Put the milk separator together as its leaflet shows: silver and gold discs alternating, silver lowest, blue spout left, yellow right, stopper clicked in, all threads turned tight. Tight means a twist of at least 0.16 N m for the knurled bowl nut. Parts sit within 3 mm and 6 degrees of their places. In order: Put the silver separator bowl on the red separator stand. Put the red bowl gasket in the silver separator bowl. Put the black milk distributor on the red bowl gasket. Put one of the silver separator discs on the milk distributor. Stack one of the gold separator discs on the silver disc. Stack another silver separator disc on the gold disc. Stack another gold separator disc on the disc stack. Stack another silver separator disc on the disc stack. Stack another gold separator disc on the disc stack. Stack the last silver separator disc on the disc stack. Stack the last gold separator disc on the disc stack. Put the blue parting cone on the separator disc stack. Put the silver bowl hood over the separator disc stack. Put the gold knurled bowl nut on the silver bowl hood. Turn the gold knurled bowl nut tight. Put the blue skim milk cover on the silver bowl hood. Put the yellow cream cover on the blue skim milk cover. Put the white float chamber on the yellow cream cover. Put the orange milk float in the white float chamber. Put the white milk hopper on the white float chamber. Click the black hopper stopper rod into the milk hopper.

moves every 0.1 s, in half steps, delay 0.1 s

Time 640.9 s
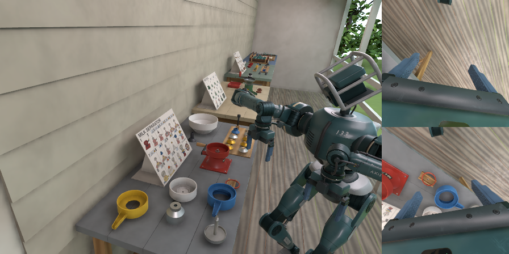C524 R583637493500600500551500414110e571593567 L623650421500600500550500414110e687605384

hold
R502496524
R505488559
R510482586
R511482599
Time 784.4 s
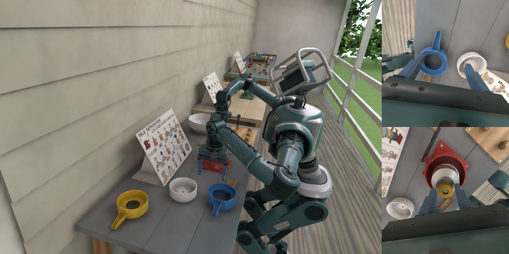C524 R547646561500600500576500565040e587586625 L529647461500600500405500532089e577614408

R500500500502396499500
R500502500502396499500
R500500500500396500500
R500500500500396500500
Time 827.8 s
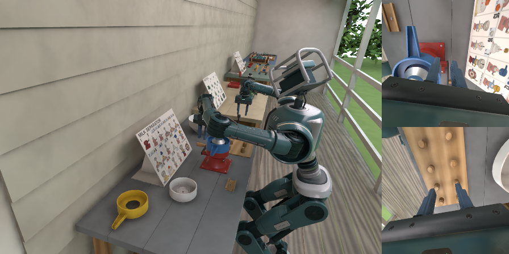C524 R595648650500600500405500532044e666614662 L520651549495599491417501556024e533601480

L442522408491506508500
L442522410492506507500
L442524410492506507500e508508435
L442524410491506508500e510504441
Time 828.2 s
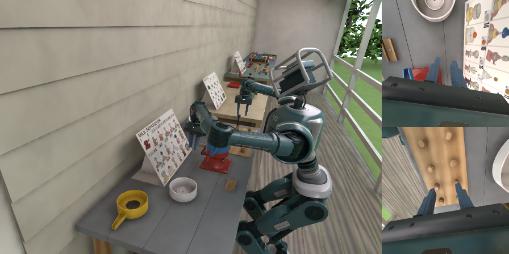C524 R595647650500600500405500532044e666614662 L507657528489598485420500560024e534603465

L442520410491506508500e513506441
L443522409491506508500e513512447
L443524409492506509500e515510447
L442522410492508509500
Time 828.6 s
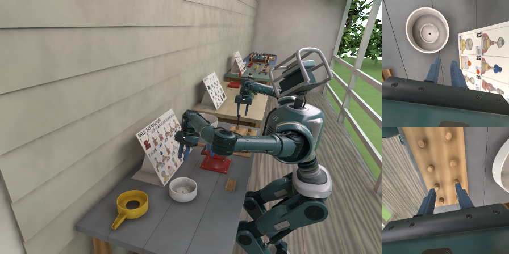C524 R595648650500600500405500532044e666614662 L494662509482596480423499564024e537605452

L440520409491508508500
L442522410491506508500
L442522410492506509500
L442522410492506509500
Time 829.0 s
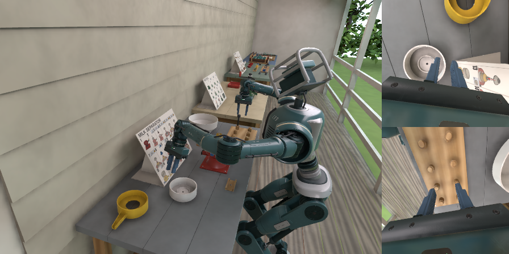C524 R595648650500600500405500532044e666614662 L482666489475594475427499568024e541608443

L442522410491506508500e513506475
L442520410491506508500e511502480
L442518410492506509500
L444522411494506508500
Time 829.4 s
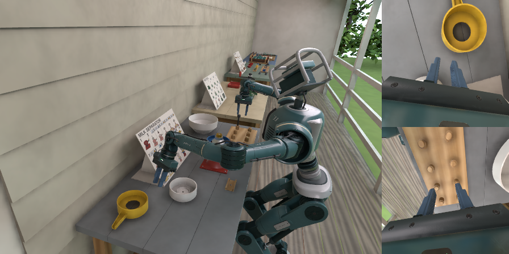C524 R595647650500600500405500532044e666614662 L467672466468590470431499572024e544610438

L443524412492506507500
L444520416491506508500
L453516427494506508500
L473510460497504505500
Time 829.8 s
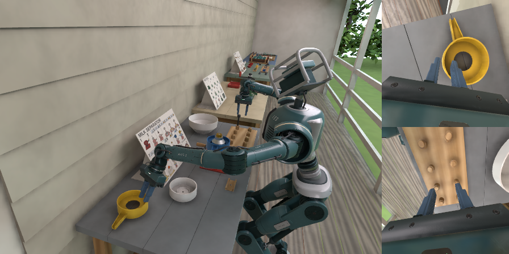C524 R595648650500600500405500532044e666614662 L457676450463587468434500575024e544614437

hold
L500498503
hold
L498504501
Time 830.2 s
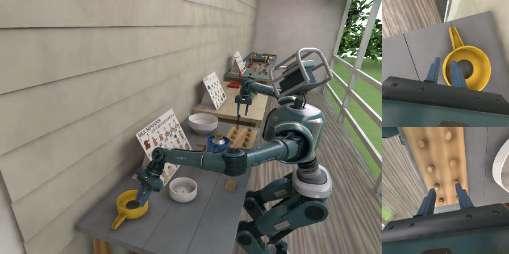C524 R595648650500600500405500532044e666614662 L456676449462587467434500575024e544614437

L497520505
L498534507
L498540504
L498538501
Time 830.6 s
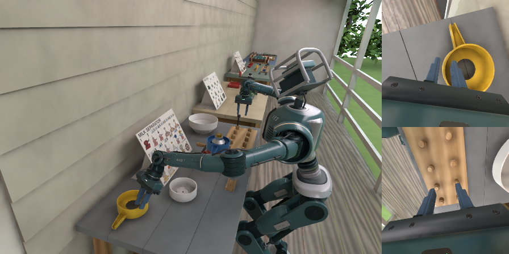C524 R595648650500600500405500532044e666614662 L456682450462587467434500575024e543617438

L501530502e495502507
L501518502e498498504
L500506500e498502501
hold
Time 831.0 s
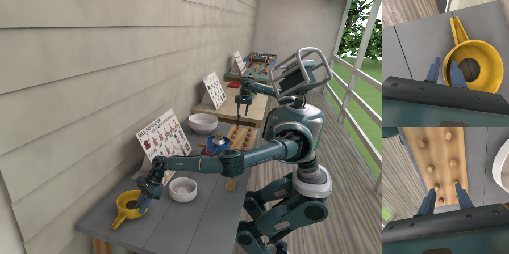C524 R595648650500600500405500532044e666614662 L456687450462587467434499575024e543618439

hold
L500500500500500500476
hold
hold
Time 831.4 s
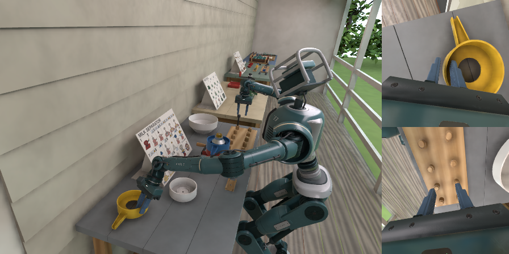C524 R595647650500600500405500532044e666614662 L456687450462587467434500575013e543618439

hold
hold
hold
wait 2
L501468502
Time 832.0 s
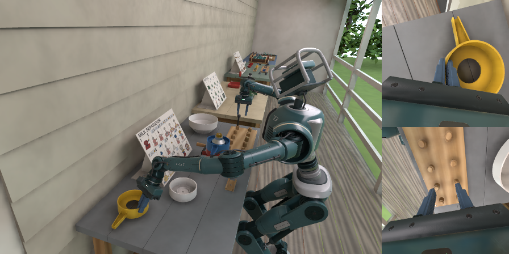C524 R595648650500600500405500532044e666614662 L456686450462587467434500575005e543618439

L504436505500496500500
L513428515500486500500
L522440529500474500500
L528454539501468502500
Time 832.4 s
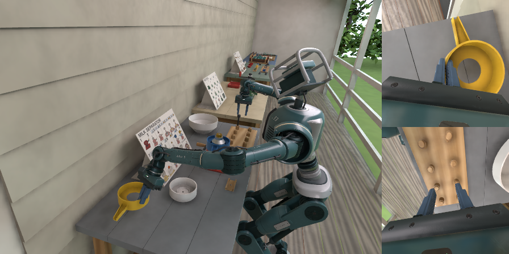C524 R595648650500600500405500532044e666614662 L459673453466587463427500568005e543613439

L532468541501464502500
L534476539500464500500
L531476539500464500500
L531476539502464499500e485482534
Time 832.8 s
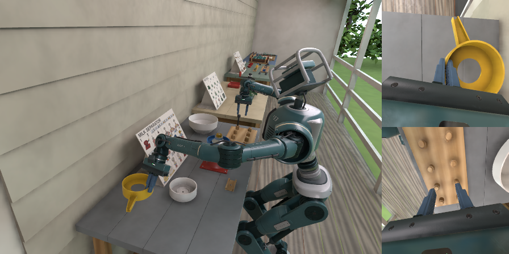C524 R595648650500600500405500532044e666614662 L466666463478586455409499542005e540610444

L531478539502464499500e488486532
L531478539500464500500e488492532
L533478538500464500500e488492532
L531476539500464500500
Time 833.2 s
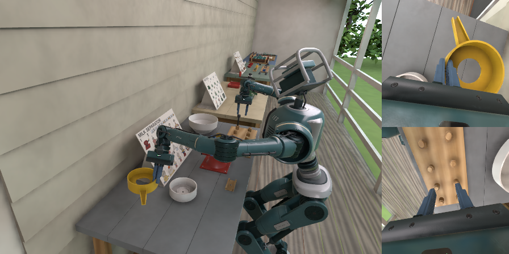C524 R595647650500600500405500532044e666614662 L473662471492587451401500516005e537608452

L531476539500464500500
L531480539500464500500
L531480539500464500500
L532478541500464500500e493486532
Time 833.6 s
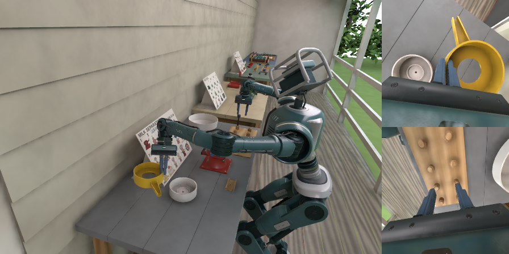C524 R595648650500600500405500532044e666614662 L479658479504587450400500492005e535607459

L532476541500464500500e495484531
L531476542500464500500e496490530
L531478542501464502500e496480530
L532476544501464502500e499468530
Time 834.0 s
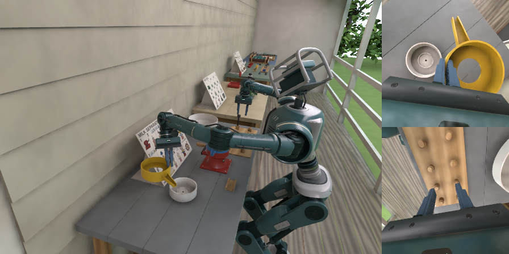C524 R595648650500600500405500532044e666614662 L486653488517587453407500464005e534603465

L532474544500462500500e502466533
L532476544500464500500e502470530
L532476546500464500500e505468530
L532474546500464500500e508470525
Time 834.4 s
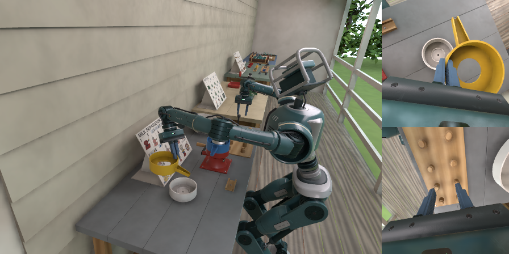C524 R595648650500600500405500532044e666614662 L494647498530587460420500440005e535596472

L532474546500464500500e508472522
L533476545500464500500e507476518
L532476546500464500500e508482512
L531476545500464500500e503486510
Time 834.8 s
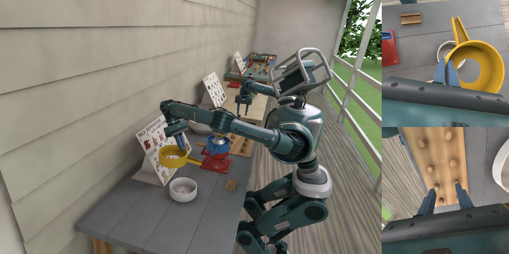C524 R595648650500600500405500532044e666614662 L501642508540587470440500420005e536591476

L531476545500464500500e504486507
L531478545500464500500e504488505
L529478546500464500500e504490505
L529480546500464500500e504492499
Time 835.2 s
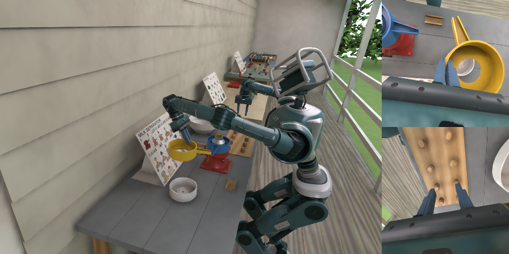C524 R595648650500600500405500532044e666614662 L507637518546587482464500407005e537588477

L530482548500464500500e506488498
L530484548500464500500e506486498
L530486548500462500500e506488492
L530490548500462500500e505488493
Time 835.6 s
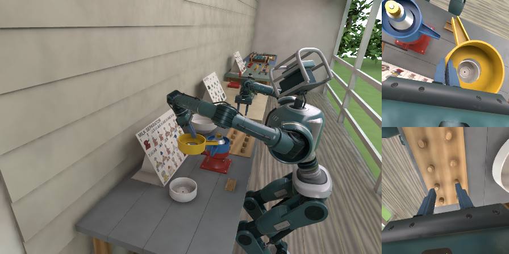C524 R595648650500600500405500532044e666614662 L514634529549587496492500400005e538586476

L530494548500464500500e505488493
L530496551500464500500e505490493
L529498549502464499500e502496490
L529500549502464499500e499502490
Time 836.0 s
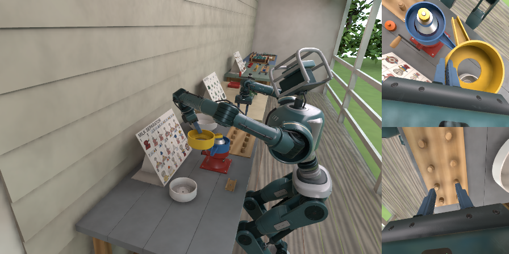C524 R595648650500600500405500532044e666614662 L521633541548587512523500403005e539584475

L529498549500464500500e498508489
L529498549500464500500e498506491
L529500549500464500500e496508493
L529500549499464498500
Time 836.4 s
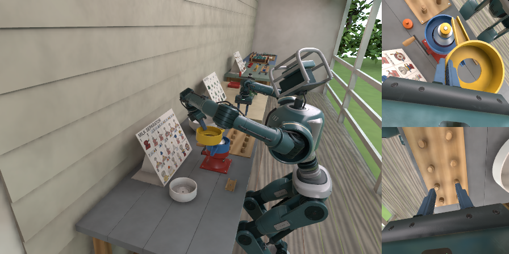C524 R595647650500600500405500532044e666614662 L527633551544587523546500411005e538585472

L528498548500464497500
L525498544502466499500e502496499
L521498537500472500500e498504501
L513498521500484500500
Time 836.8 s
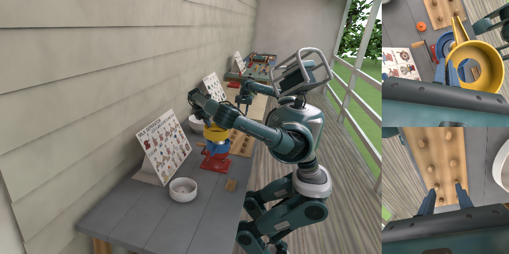C524 R595648650500600500405500532044e666614662 L532633561537587533566500425005e539585472

hold
hold
hold
L508502525499498498500
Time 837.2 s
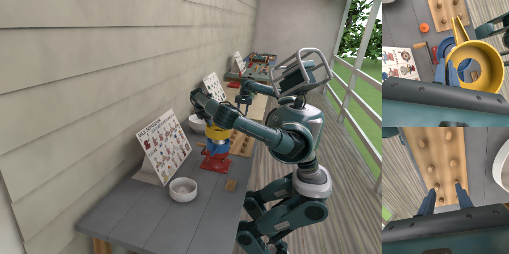C524 R595647650500600500405500532044e666614662 L533633562536587534568500427005e539585472

L516504549
L520508557500498500500
L516512547500496500500
L511528528
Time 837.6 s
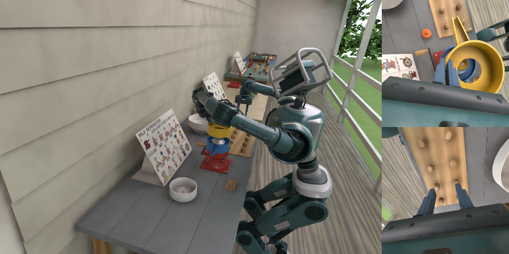C524 R595648650500600500405500532044e666614662 L537635573536587534570500428005e538585481

L505546512
L501550502e493518501
L500544497e494514500
L499534498e496512501
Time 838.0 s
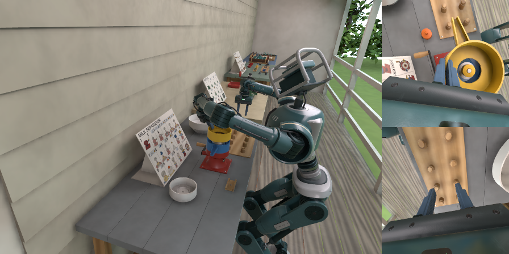C524 R595647650500600500405500532044e666614662 L537645574536587535570500428005e537589483

L500526500
L500514500
hold
hold
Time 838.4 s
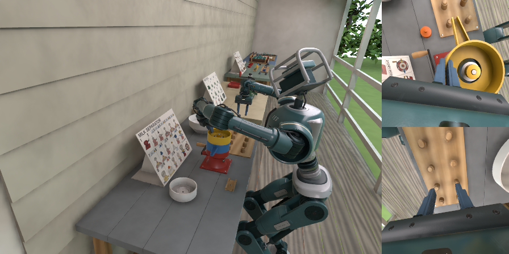C524 R595648650500600500405500532044e666614662 L537648574536587535570500428005e536591483

hold
L500502500498500501514
hold
L502502499500500500500
hold
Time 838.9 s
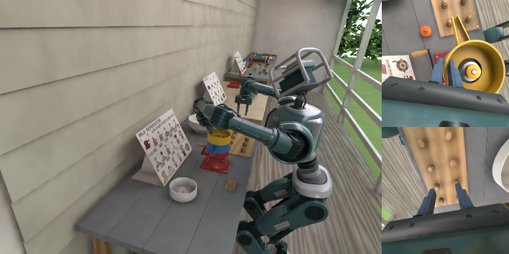C524 R595648650500600500405500532044e666614662 L537648574536587534570500428019e536590483

L499484498
L499460498
L492452488498502501505
L483468467495508504500
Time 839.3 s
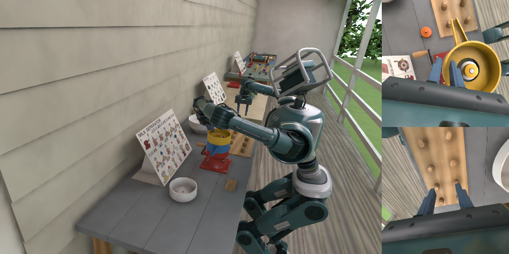C524 R595648650500600500405500532044e666614662 L537643573536587535570500428019e537588482

L467488444492512509500
L455502423490518513500e504490462
L447516411489520515500e503496458
L446530409489520515500e502504456
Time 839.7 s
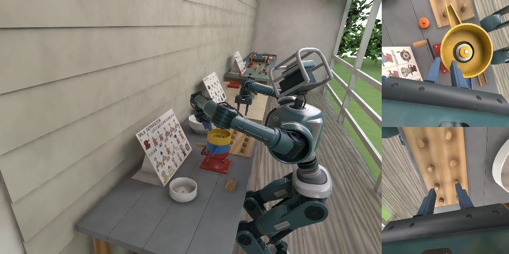C524 R595648650500600500405500532044e666614662 L529641559532591526562501421024e538587474

L449544412490522516500e499512459
L450552417492522518500e500514457
L451556418492520518500
L451558421492520518500
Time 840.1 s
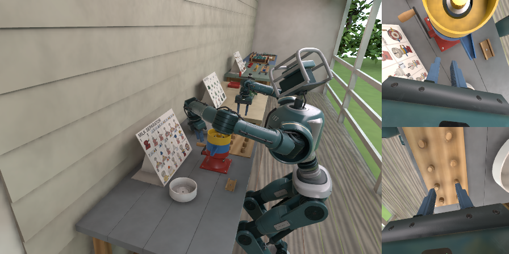C524 R595648650500600500405500532044e666614662 L518651540523596515548502412024e538590464

L451560421490520519500
L452560423492520518500
L452560423492520518500e504518465
L452560423492520518500e505514469
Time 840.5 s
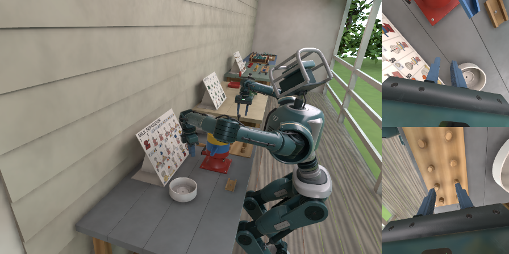C524 R595647650500600500405500532044e666614662 L507664523512599507534502406024e538595455

L454556428493520516500
L459550437493518514500
L471536454493512511500
L487516479
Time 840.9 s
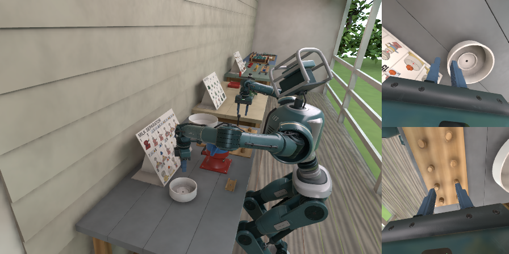C524 R595648650500600500405500532044e666614662 L497677507501600500519500402024e539599450

L497502497
hold
hold
L503518503
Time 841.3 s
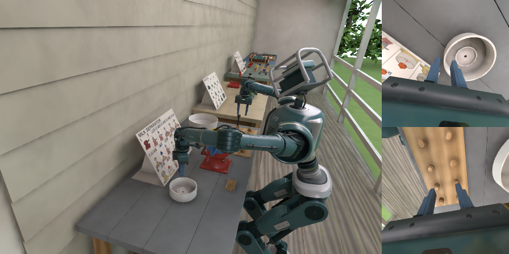C524 R595648650500600500405500532044e666614662 L497677507500600499519499402024e540599450

L504536505
L504544502
L501542502
L500534500e495512507
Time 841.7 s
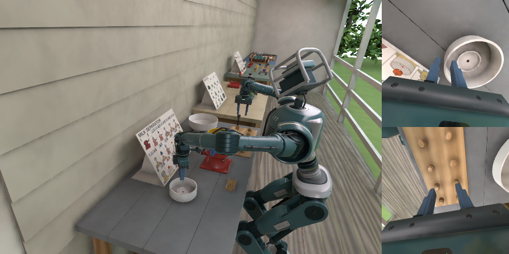C524 R595648650500600500405500532044e666614662 L498685507500600499519499402024e538603451

L498524501e498504504
L500512500
hold
hold
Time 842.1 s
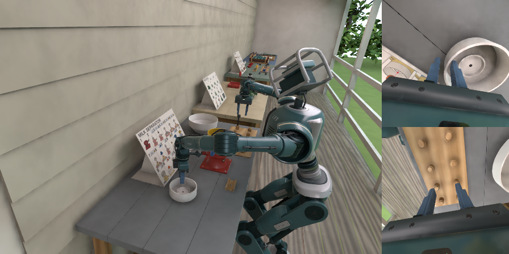C524 R595648650500600500405500532044e666614662 L498689507500600499519499402024e538604452

L500498500501500502476
hold
L499500498500500500500
hold
hold
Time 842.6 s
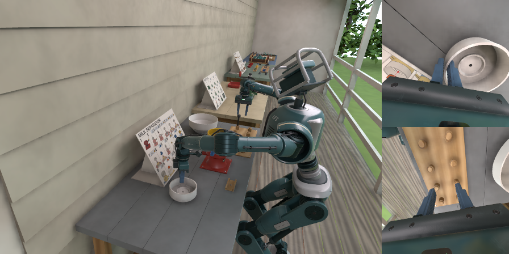C524 R595648650500600500405500532044e666614662 L498689507499600500519500402003e538604451

hold
hold
hold
L501468502
L505436506500498500500
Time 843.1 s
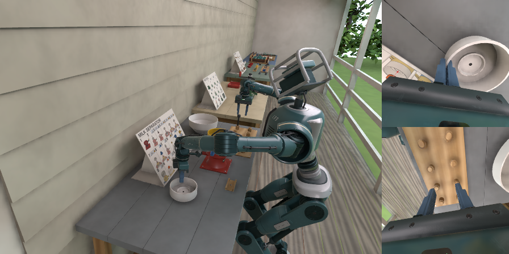C524 R595648650500600500405500532044e666614662 L498686507500600500519500402002e538603451

L515416521500494500500
L527412535500490500500e508454509
L538414547499486498500e507448520
L545422556499484498500
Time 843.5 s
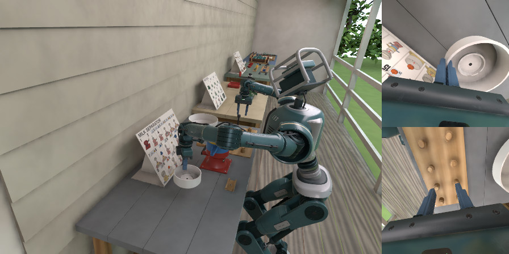C524 R595648650500600500405500532044e666614662 L503668514499600500526500403002e540593452

L548426559500484500500
L548426559500482500500
L548426559500482500500
L548428559499484498500e510454542
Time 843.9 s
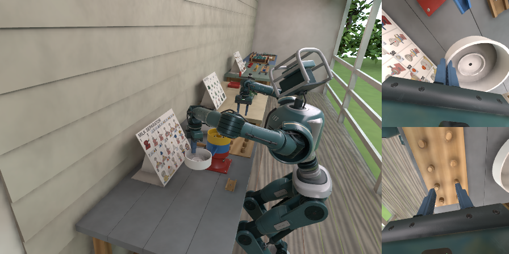C524 R595648650500600500405500532044e666614662 L513651527499600500539500408002e541585459

L549428561499484498500
L552432564500482500500
L554442567500482500500
L558452571500482500500e515462561
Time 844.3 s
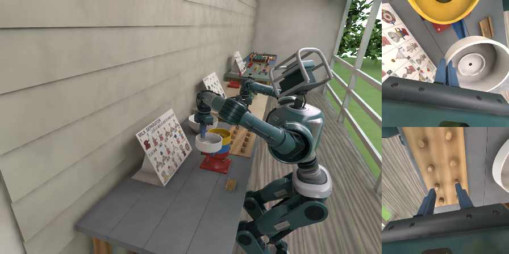C524 R595647650500600500405500532044e666614662 L525637541500600499551500414002e544576469

L562464576500480500500e518464567
L564476577500480500500e517474569
L557490572500484500500e515482566
L549502561502488499500e513490558
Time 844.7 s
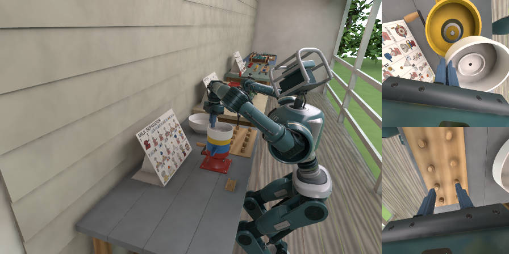C524 R595648650500600500405500532044e666614662 L538631558499600499563499422002e548569484

L530504535502492499500
L509500511
hold
hold
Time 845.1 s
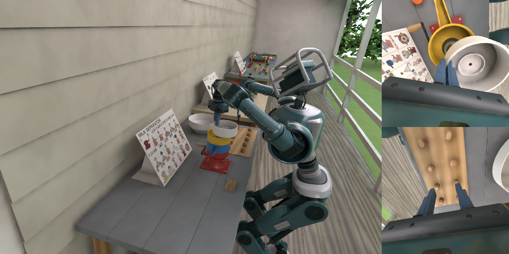C524 R595647650500600500405500532044e666614662 L542632562500600500566500425002e549569488

L489502520
L480504541
L477508546
L478510542
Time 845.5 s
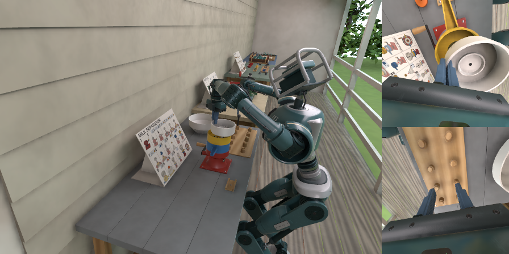C524 R595648650500600500405500532044e666614662 L538633569500600499566499425002e548571495

L485518526
L495526510
L498526501
L500520500
